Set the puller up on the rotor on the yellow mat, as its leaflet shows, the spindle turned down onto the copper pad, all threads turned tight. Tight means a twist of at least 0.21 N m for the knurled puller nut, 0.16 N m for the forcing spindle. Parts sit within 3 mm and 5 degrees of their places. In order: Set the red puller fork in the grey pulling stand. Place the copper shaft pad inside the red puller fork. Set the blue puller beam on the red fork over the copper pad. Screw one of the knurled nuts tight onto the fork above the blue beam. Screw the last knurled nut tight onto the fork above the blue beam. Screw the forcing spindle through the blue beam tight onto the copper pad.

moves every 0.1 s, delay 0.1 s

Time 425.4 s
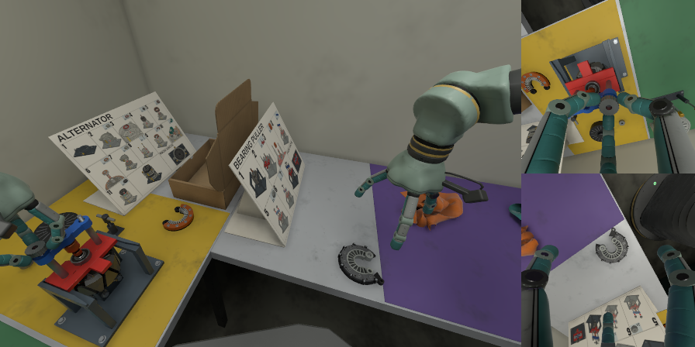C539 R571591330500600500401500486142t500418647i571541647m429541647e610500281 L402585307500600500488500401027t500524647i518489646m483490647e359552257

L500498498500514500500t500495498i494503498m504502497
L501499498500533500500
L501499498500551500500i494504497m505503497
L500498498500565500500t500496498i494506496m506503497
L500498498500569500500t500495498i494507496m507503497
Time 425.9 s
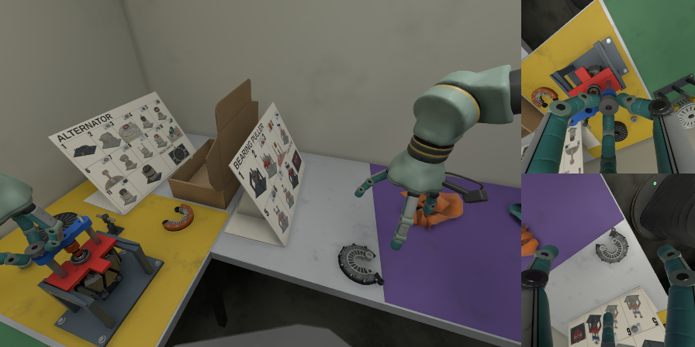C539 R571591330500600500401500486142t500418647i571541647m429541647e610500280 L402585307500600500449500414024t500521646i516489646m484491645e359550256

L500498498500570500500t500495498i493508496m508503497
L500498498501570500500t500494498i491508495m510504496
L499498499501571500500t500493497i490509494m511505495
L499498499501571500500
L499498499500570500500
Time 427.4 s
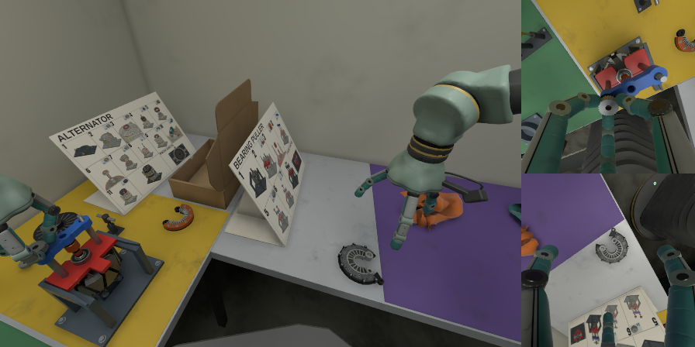C539 R571591330500600500401500486142t500418647i571541647m429541647e610500281 L402585306501600500550500587022t500520646i516489645m484491646e359540252

L500498501501570501500
L500498501501570501500
L500498501501570500500
L500498501500571500500e502490499
L501498500500571500500
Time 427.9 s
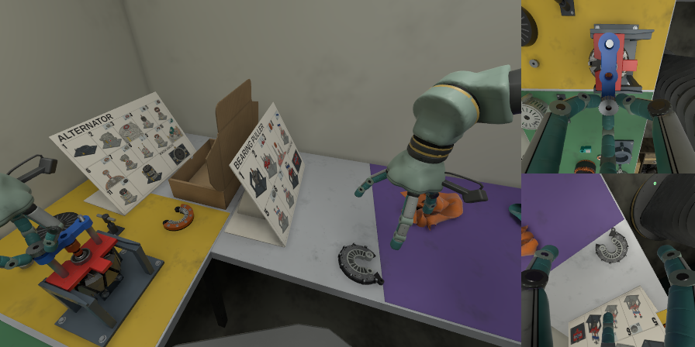C539 R571591330500600500401500486142t500418647i571541647m429541647e610500281 L402586306500600500600500501022t500520646i516489645m484491646e359537252

L501498500501571500500
L501498500501570500500
L501498500501570500500
L501498499500567500500
L501498499500548500500
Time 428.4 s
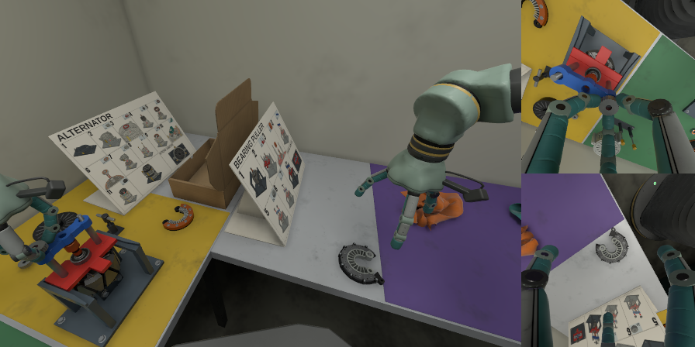C539 R571591330500600500401500486142t500418647i571541647m429541647e610499280 L402585307500600500551500414022t500521646i516490645m484491645e360534251

L501498499500525500500
hold
hold
Lm511503495
hold
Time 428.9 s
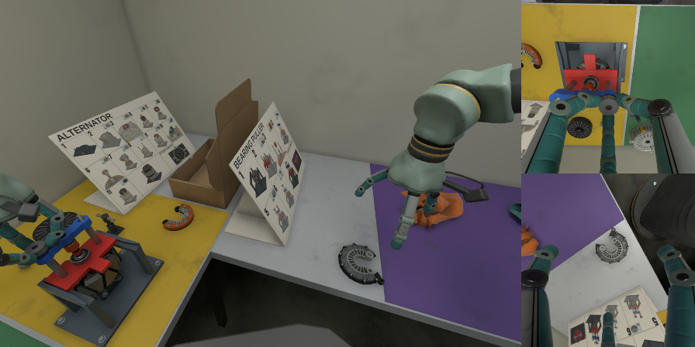C539 R571591330500600500401500486142t500418647i571541647m429541647e610499280 L402585307500600500522500402022t500521646i516490645m485491645e360534250

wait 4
Lt500497499i495504498m506501498
L501498498500499500500t500501500i499500500m501500500
L501498498500494500500t500502500i501499500m499499500
L501498499500486500500i501500500m499499500
L501498499500467500500
L501498499500449500500
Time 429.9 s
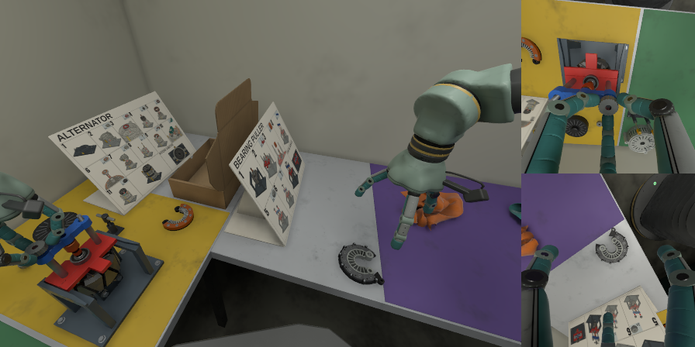C539 R571591330500600500401500486142t500418647i571541647m429541647e610499280 L402585307500600500536500407027t500523646i518489646m483489646e359534251

L501499498500436500500t500499500i500500499m500501499
L500499498500431500500
L500499499500430500500e500503503
L500498499500430500500
L501499499500430500500
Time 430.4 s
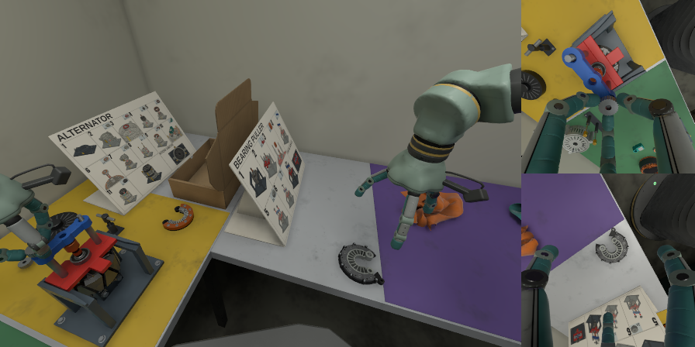C539 R571591330500600500401500486142t500418647i571541647m429541647e610500281 L402585306501600500598499479027t500522646i518489645m482490646e359536251

L501499499500430500500
L501499499500429500500
L500499499500429500500m501502500
L500499499500430500500m502502499
L500499499500430500500
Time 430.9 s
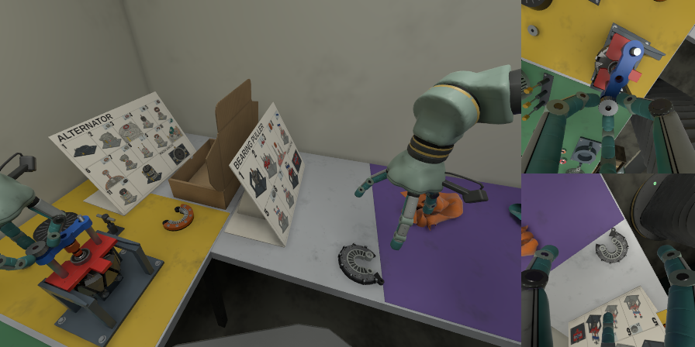C539 R571591330500600500401500486142t500418647i571541647m429541647e610500281 L402585306500600500567500574027t500522646i518489645m482490646e359539252

L501499499500430500500
L501498500500429500500
L501499500500430500500
L500499500500430500500
L500499499500430500500
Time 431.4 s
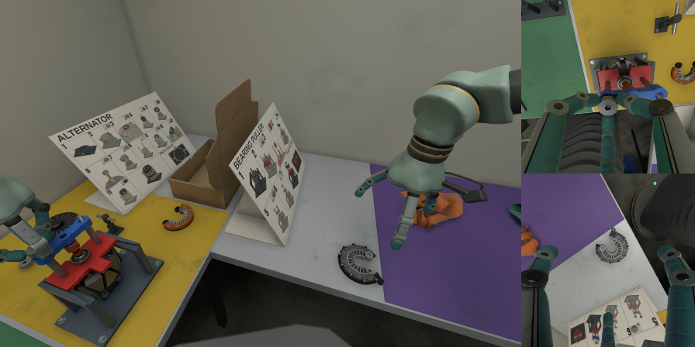C539 R571591330500600500401500486142t500418647i571541647m429541647e610500281 L402585307500600500471500596027t500522646i518489645m482489645e358543253

L500499499499429500500m502503499
L500499499499429500500e501503504
L500499499500430500500
L500498499500430500500
L500498499500430500500
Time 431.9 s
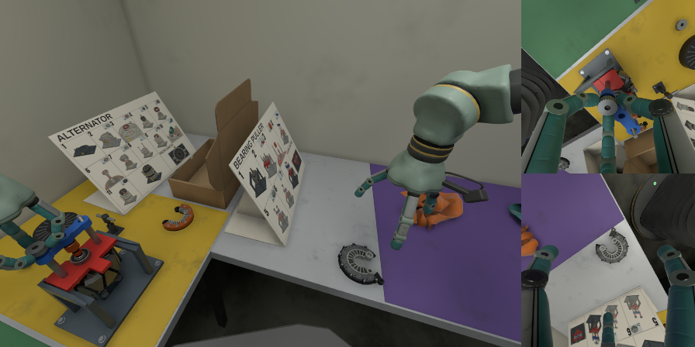C539 R571591330500600500401500486142t500418647i571541647m429541647e610500280 L402585307500600500403500523026t500522646i519489645m483490645e358545254

L500499499500429500500i499500500m502502500
L500499499500430500500
L500499498500430500500
L500499498500430500500m502501499
L500499498500429500500
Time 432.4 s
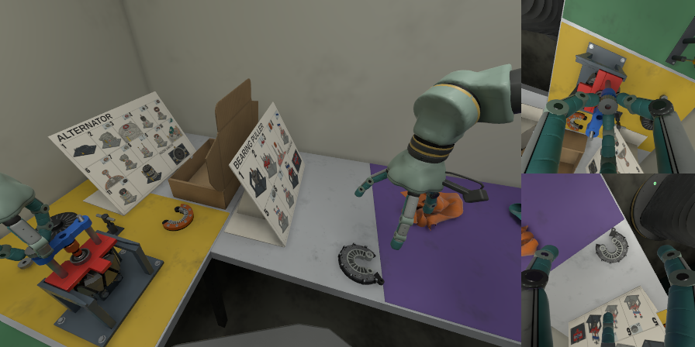C539 R571591330500600500401500486142t500418647i571541647m429541647e610500280 L402585307500600500431500428026t500522646i519488646m483491646e359549256

L501499499500433500500
L501499499500453499500
L501499499500476500500
L500499498500493500500m501502499
Lm500502499
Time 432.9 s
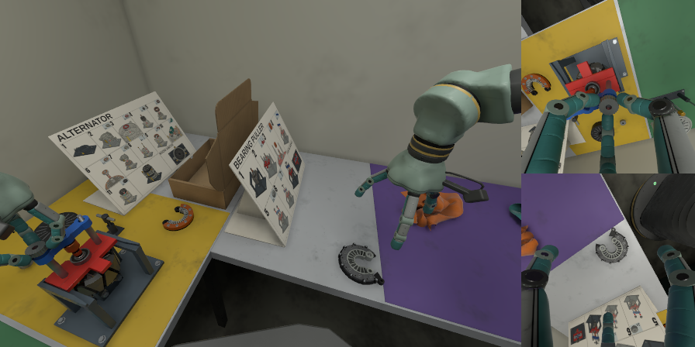C539 R571591330500600500401500486142t500418647i571541647m429541647e610499280 L402585307500600500487500401026t500522646i518488645m484490646e359552257

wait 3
Li500501500
hold
hold
Lt500496500i502500501m498499501
L500499499500501500500
L500500499500506500500t500501500i501500500m499500500
L500500499500514500500t500498498i496503498m504502498
L500499500500533500500i495503498m505503498
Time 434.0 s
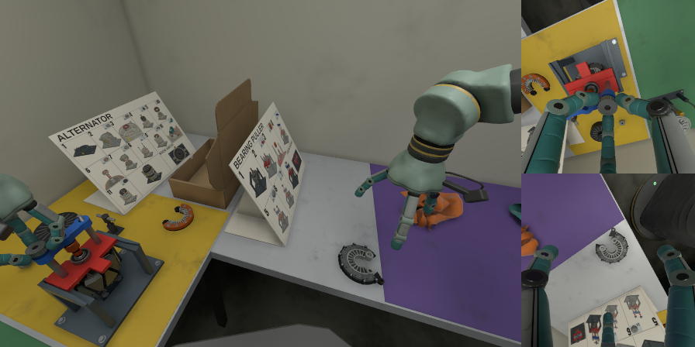C539 R571591330500600500401500486142t500418647i571541647m429541647e610500281 L402585306500600500483500401027t500521646i520489646m482490646e359552257

L500499499500551500500t500497499
L501499499500565500500t500496499i495504498m505502499
L501499499501569500500t500495498i494505497m506502498
L500498499500570500500t500494498i493506497m507503497
L500499498500570500500i492507496m508504496
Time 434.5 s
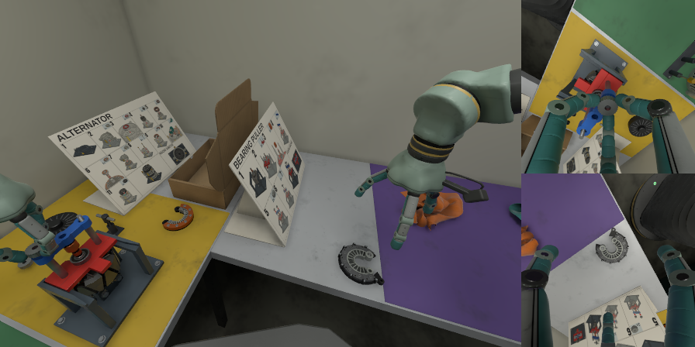C539 R571591330500600500401500486142t500418647i571541647m429541647e610500280 L402585307500600500418500443023t500520645i517489645m483491645e359548255

L500499499500570500500t500493497i491507496m510504496
L500499499500571500500t500493497i491508495m510505495
L500499499500571500500
L500499498500571500500
L500499498501570500500
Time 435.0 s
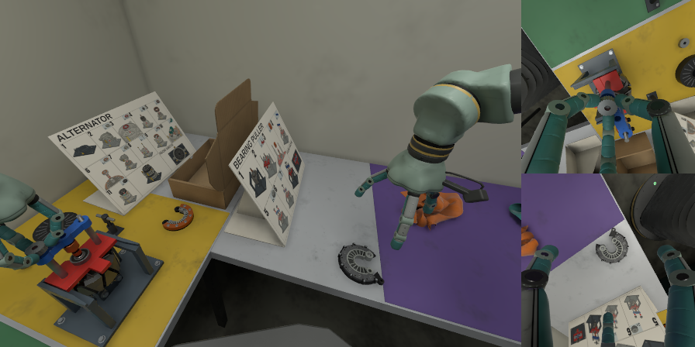C539 R571591330500600500401500486142t500418647i571541647m429541647e610500280 L402585307500600500409500542022t500519645i517489645m484491645e358544254

L499498499501570500500
L499498499500570500500
L499499499500571500500
L500499499500571500500
L500499499501571500500i492509495m511504495
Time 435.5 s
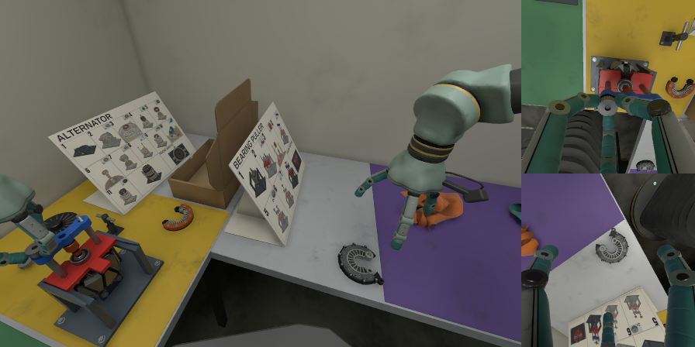C539 R571591330500600500401500486142t500418647i571541647m429541647e610500280 L402585306500600500491500600022t500519645i516489645m483491645e358541253

L499499499501570500500
L499499499500570500500
L499499500500570500500
L499498500500571500500
L499499500501571500500
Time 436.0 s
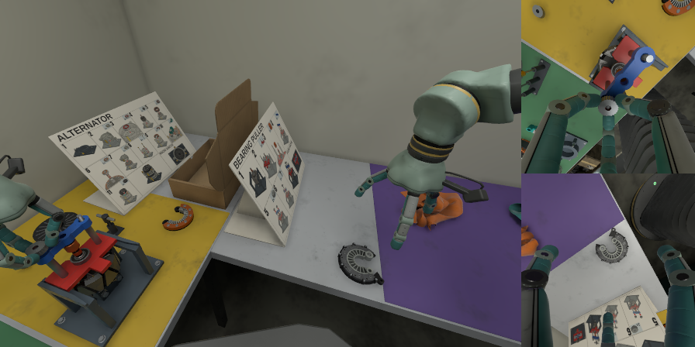C539 R571591330500600500401500486142t500418647i571541647m429541647e610500281 L402586306500600499581500558022t500519646i517490645m484491645e359539252

L500499500501571500500
L500499500501570500500e502490499
L500499500500570500500
L500498500500570500500
L500499500500571500500t500492497i493508496
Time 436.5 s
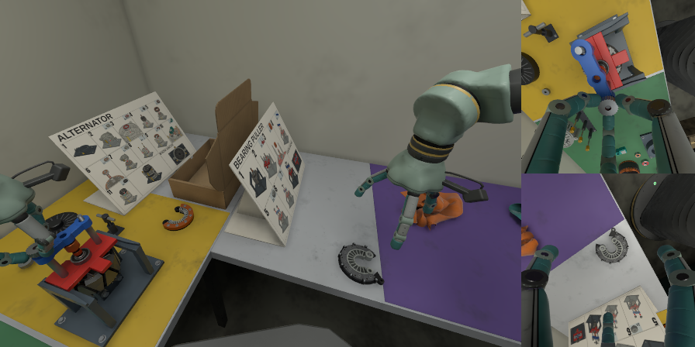C539 R571591330500600500401500486142t500418647i571541647m429541647e610500281 L402586306500600500591500459022t500520646i517490645m484492645e359535251

L500499500501571500500
L501499499501567500500
L501498499501547500500
L501499499500525500500
hold
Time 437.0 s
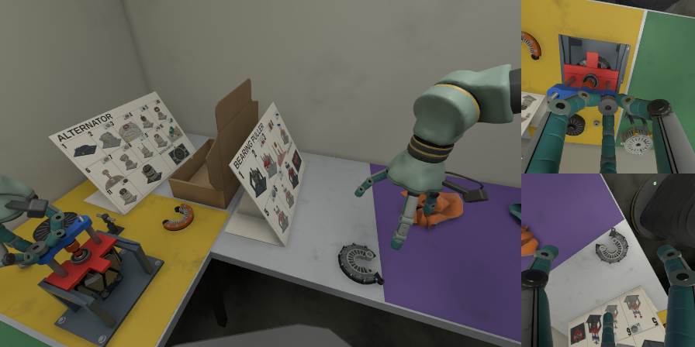C539 R571591330500600500401500486142t500418647i571541647m429541647e610500281 L402586307500600500524500403022t500520646i518491645m484491645e359534250

hold
hold
Lt500494497i493505497m507503497
L501499499500499500500t500498499i498502499m502501499
L501499499500494500500t500501500i501500500m499500500
L501499499500486500500t500502500i502499500m499499500
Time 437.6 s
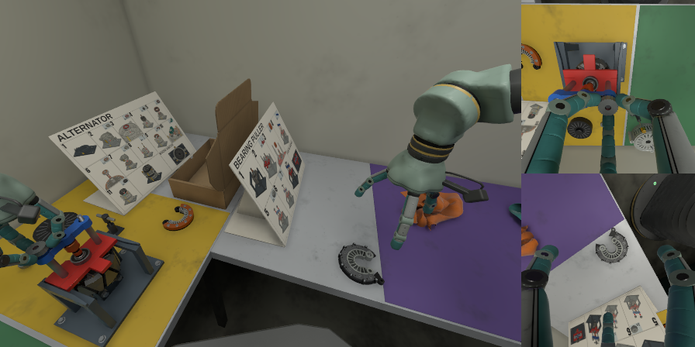C539 R571591330500600500401500486142t500418647i571541647m429541647e610500281 L402586306500600500522500402024t500521646i518490646m483491645e359534250

L501499499500467500500t500501500i501500500
L500499499500449500500
L500499499500435500500
L500498499500431500500
L501498499500429500500
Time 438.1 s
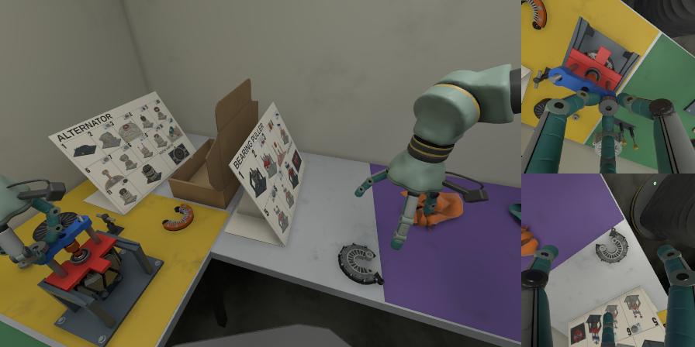C539 R571591330500600500401500486142t500418647i571541647m429541647e610500281 L402586306500600500580499441027t500522646i519490646m483490645e359536251

L501498499500429500500
L501499499500429500500e500504503
L500499499500430500500
L500499499500430500500m501502499
L501499499500430500500
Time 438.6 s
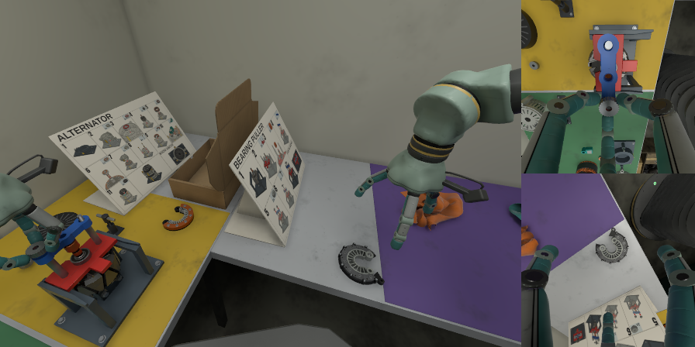C539 R571591330500600500401500486142t500418647i571541647m429541647e610500281 L402586306501600500592499540027t500522646i519490646m482489645e359538252

L501499499500430500500m501503499
L501499499500430500500
L500498499500429500500
L500498500500429500500
L500499499500429500500
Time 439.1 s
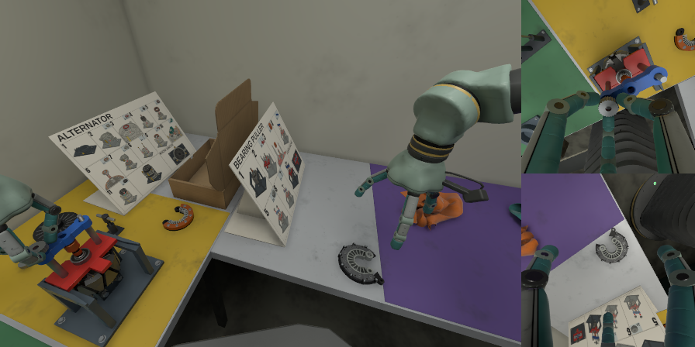C539 R571591330500600500401500486142t500418647i571541647m429541647e610500281 L402585306500600500512500599027t500522646i519490646m482490645e358541253

L500499499500430500500m502503499
L500499499499430500500e500504503
L500499499499430500500m503503499
L500499500500429500500
L500499499500429500500
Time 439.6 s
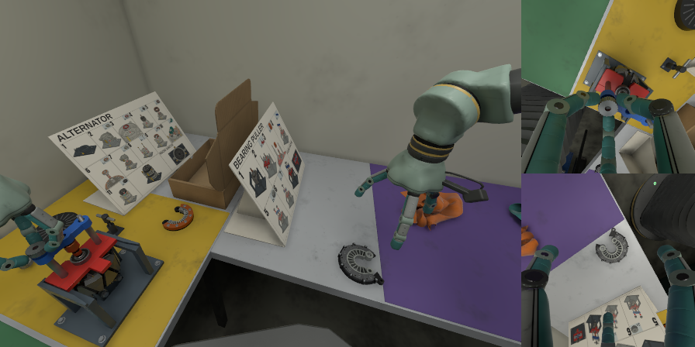C539 R571591330500600500401500486142t500418647i571541647m429541647e610500281 L402586307500600500421500561027t500522646i519490646m482490645e358544254

L500499499500429500500m503502498
L500499499500430500500
L500499499500430500500
L500499499500430500500m503502499
L500499498500430500500i499500499
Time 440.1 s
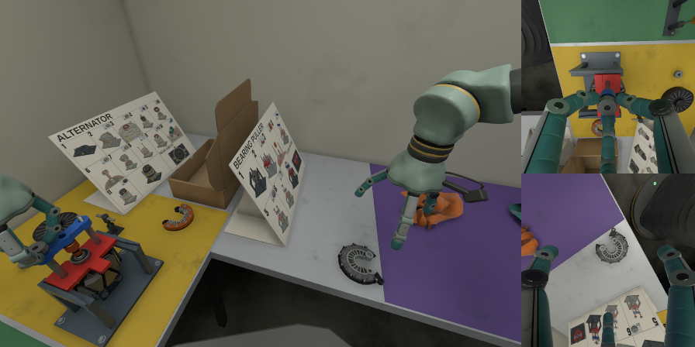C539 R571591330500600500401500486142t500418647i571541647m429541647e610500280 L402586307500600500408500462026t500522646i520490646m483490644e358548255

L500499498500429500500i498500499
L500499498500429500500
L500499498500433499500
L500499498500453499500m501503499
hold
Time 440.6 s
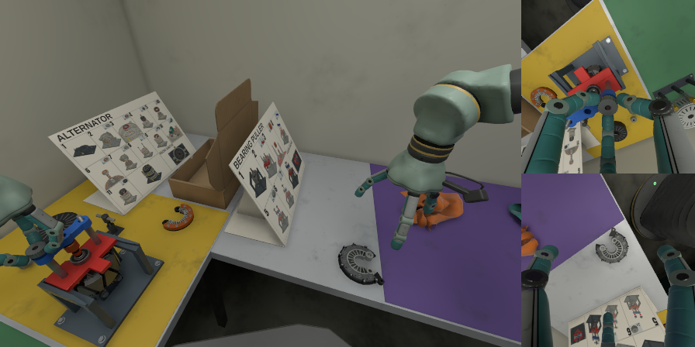C539 R571591330500600500401500486142t500418647i571541647m429541647e610500280 L402586306500600500481500402026t500522646i519490645m484490645e359552256

L501499499500493500500
Li498500500
Lm501502500
Lt500498501i501498501m497499502
Lt500497501i502498501m497498502
L500498499500501500500t500501500i501499501m499499501
L500498499500506500500t500498499i496502499m504502499
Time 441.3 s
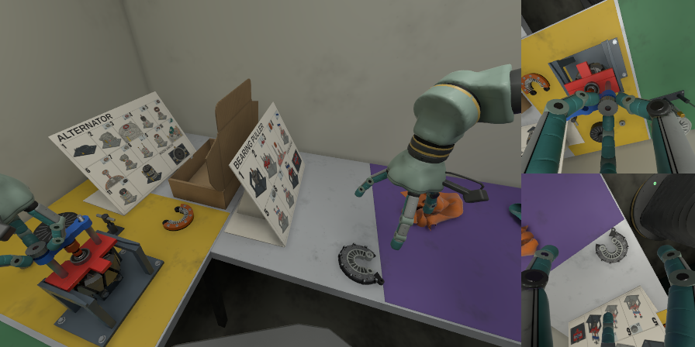C539 R571591330500600500401500486142t500418647i571541647m429541647e610500281 L402586306500600500486500401028t500521647i520488646m481489646e359552257

L500498499500514500500t500495497i491505496m508505496
L501499499500533500500t500491497i488507495m511506495
L500499499500551500500t500492497
L500498499500565500500m510504496
L500498499501569500500
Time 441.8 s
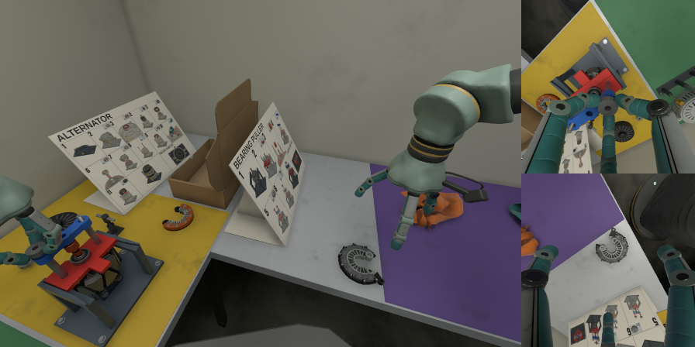C539 R571591330500600500401500486142t500418647i571541647m429541647e610500280 L402586306500600499439500421023t500519646i517489646m483491645e359550256

L500499499501570500500t500492497i490508495m511505495
L500499499500570500500
L500499499500570500500
L500498499500571500500
L500498499500571500500
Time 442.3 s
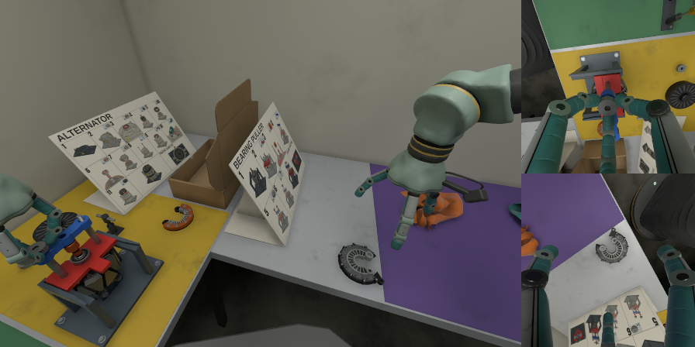C539 R571591330500600500401500486142t500418647i571541647m429541647e610500280 L402586306500600499401500512022t500519646i517489646m483491646e358546254

L500499499501571500500
L500499499501570500500
L500499499501570500500
L500499499500570500500
L500499499500571500500i491509495m512504495
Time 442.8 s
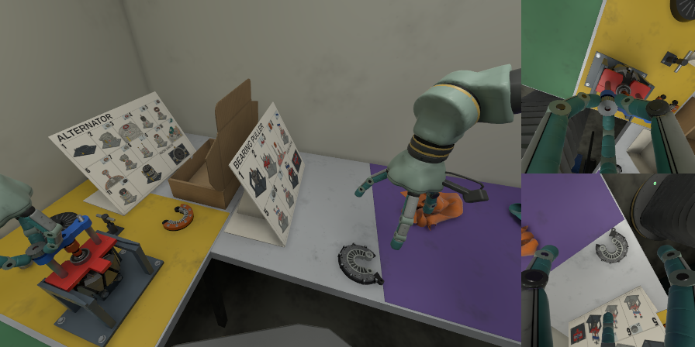C539 R571591330500600500401500486142t500418647i571541647m429541647e610500281 L402586307500600500460500592022t500519646i517489646m483491646e358543253

L500499499500571500500
L499499499500571500500
L499499499500570500500e501490498
L499499499500570500500
L499499499501570500500
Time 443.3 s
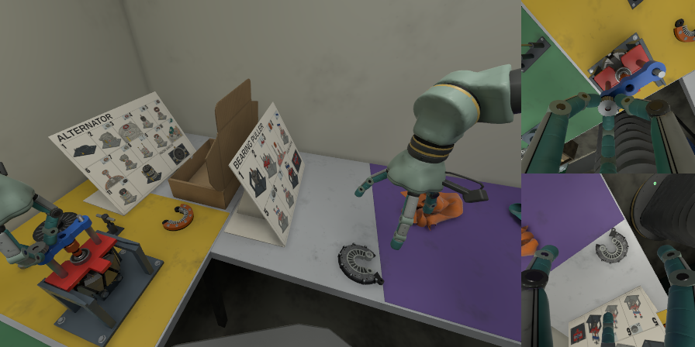C539 R571591330500600500401500486142t500418647i571541647m429541647e610500281 L402586306500600499559501581022t500519646i517490646m483491646e359539252

L499499499501571500500
L499499499501571500500
L500499500500571500500
L500499500500570500500
L500499500500570500500
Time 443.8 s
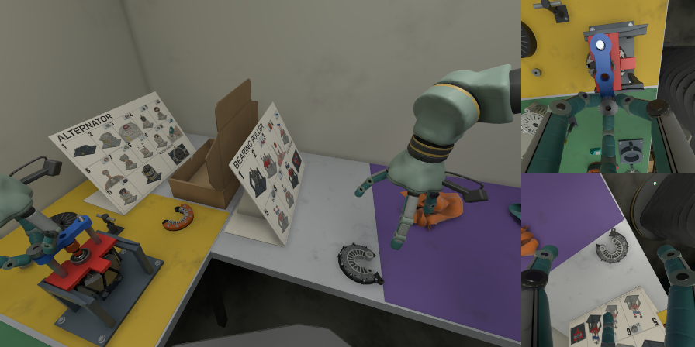C539 R571591330500600500401500486142t500418647i571541647m429541647e610500281 L402586306500600500599500489022t500519646i517490646m483491646e359537252

L500499500500570500500
L500499499500571500500
L500499499500571500500
L500499499500567500500
L500499499500547500500e502493500
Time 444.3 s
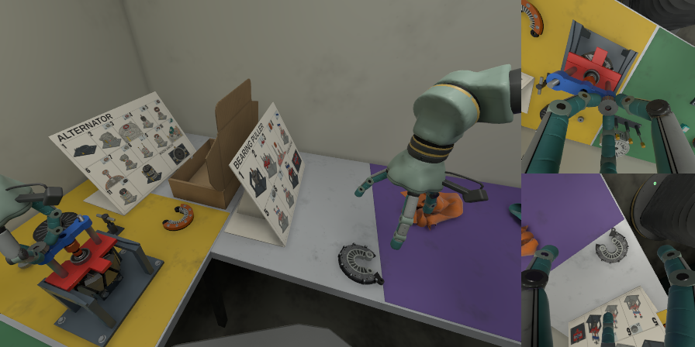C539 R571591330500600500401500486142t500418647i571541647m429541647e610500281 L402586306500600500541500409022t500519646i517491646m484491646e359535251

L500499499500525500500
hold
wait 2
Lt500494497i493505496m508503496
L501498499500498500500t500498499i498502499m503501499
L501498499500494500500t500501500i501500500m499500500
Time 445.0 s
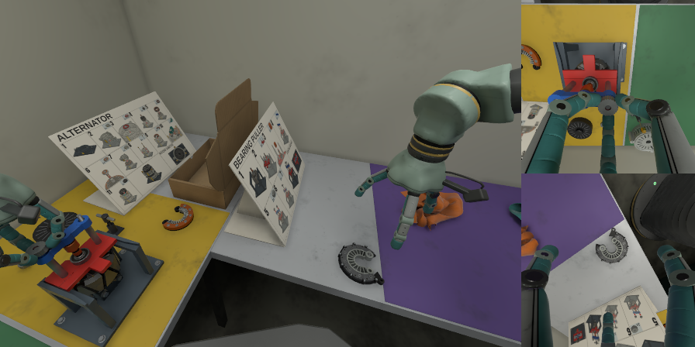C539 R571591330500600500401500486142t500418647i571541647m429541647e610499281 L402586306500600500521500402023t500520646i518490646m484491646e360533250

L501498499500486500500t500502500i502499500m498499500
L500499499501467500500t500502500m498499500
L500499499501449500500
L500499499500435500500
L501499499500431500500
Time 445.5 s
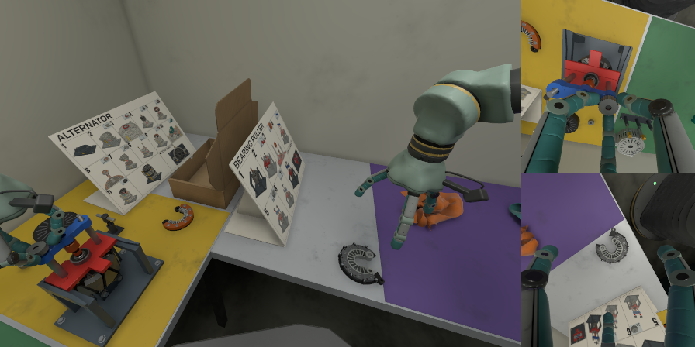C539 R571591330500600500401500486142t500418647i571541647m429541647e610499280 L402586306500600500559500419028t500523646i520489646m481490646e359535250

L500498499500430500500t500501500m499499500
L501498499500430500500i500499500
L500498498500430500500
L500499499500429500500i501499500
L500499499500429500500m499499500
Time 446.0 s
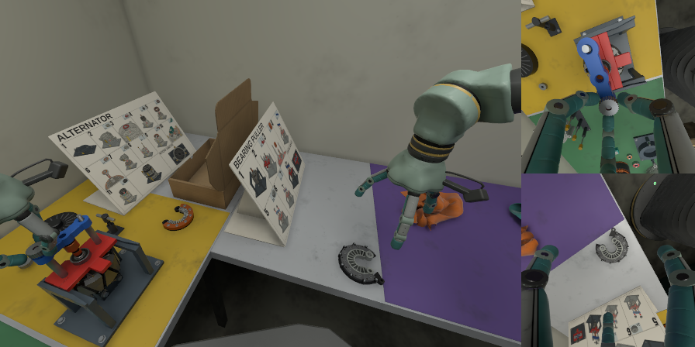C539 R571591330500600500401500486142t500418647i571541647m429541647e610499280 L402585306500600500600500509030t500523646i520489646m480489646e359538251

L501499499500430500500e500503503
L501499499500430500500
L501499499500430500500
L501499499500429500500
L500499499500430500500
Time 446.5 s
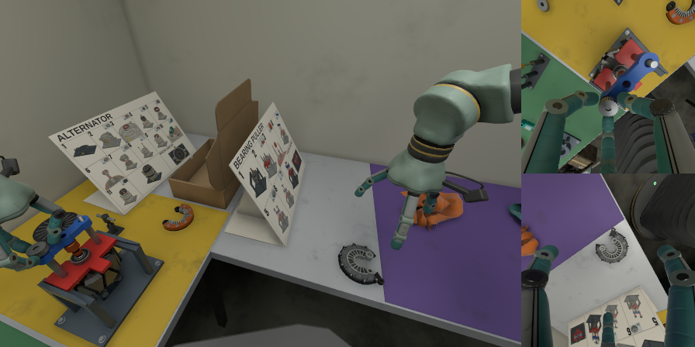C539 R571591330500600500401500486142t500418647i571541647m429541647e610500280 L402586307500600500542500591031t500523646i521488646m479488646e359540252

L500499499500430500500
L500499499500430500500
L501499499500429500500
L501498499500429500500
L501499499500430500500
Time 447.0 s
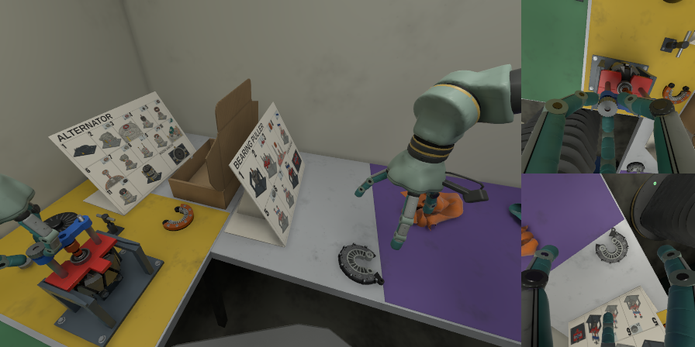C539 R571591330500600500401500486142t500418647i571541647m429541647e610500280 L402586307500600500443500582031t500523646i521488646m479488646e358544253

L500499499500430500500
L500499498499430500500
L500498499500430500500
L501499499500430500500
L501499499500430500500
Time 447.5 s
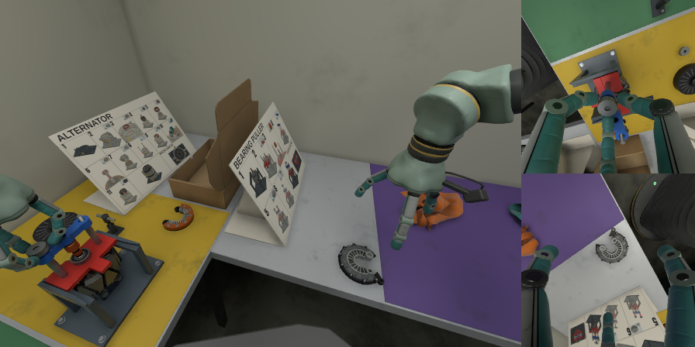C539 R571591330500600500401500486142t500418647i571541647m429541647e610500280 L402586306500600500400500492031t500523646i521488646m479488646e358547255

L500499499500429500500e501506504
L500498499500429500500
L500498499500429500500
L501499499500434500500
L500499499500453500500
